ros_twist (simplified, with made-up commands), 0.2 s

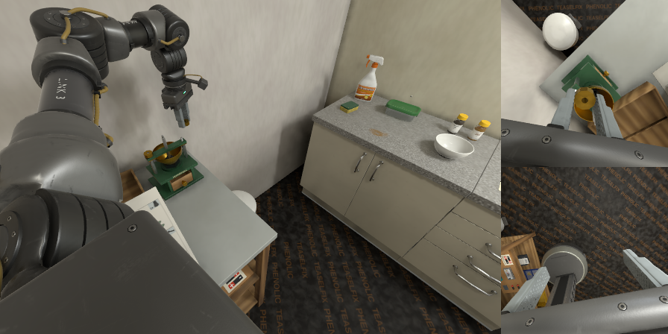R 516 -366 1165, 0 0 -100, 0 -100 0, 110. L 457 672 1091, 0 0 -100, -88 -47 0, 29. Base. Head 42 44. Camera 111 55 1519, 53 48 -70, 67 -74 0

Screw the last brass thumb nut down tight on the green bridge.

right_twist: {linear: {x: 0.000, y: 0.000, z: 0.000}, angular: {x: 0.00, y: 0.00, z: 0.00}}
right_gripper: {position: 0.110}
left_twist: {linear: {x: -0.004, y: 0.025, z: -0.031}, angular: {x: 0.00, y: 0.00, z: 0.79}}
left_gripper: {position: 0.000}
cmd_vel: {linear: {x: 0.000, y: 0.000}, angular: {z: 0.00}}
head: {pan: 0.00, tilt: 0.00}
